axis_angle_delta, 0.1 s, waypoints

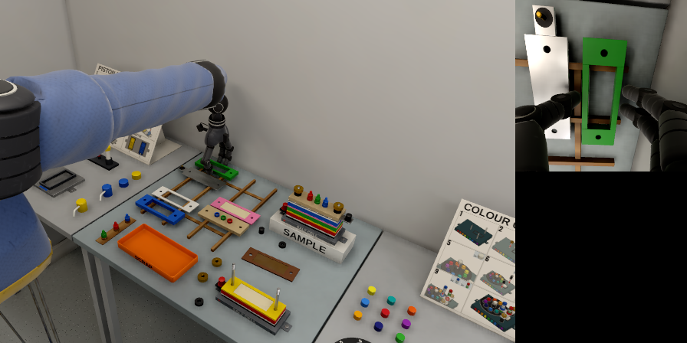R 972 68 33, 2 1 -100, 100 1 2, 60, tips 0 -42 176, 15 41 178, -15 40 178. Base. Camera -131 -750 948, 72 41 -56, 54 -84 7

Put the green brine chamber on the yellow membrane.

position: 0.0 0.0 -0.3; rotation: -0.16 -0.98 -0.10 0.2; gripper: 6.0; thumb: 0.0 0.0 0.0; index: 0.0 0.0 0.0; middle: 0.0 0.0 0.0
base: 0.0 0.0 0.0
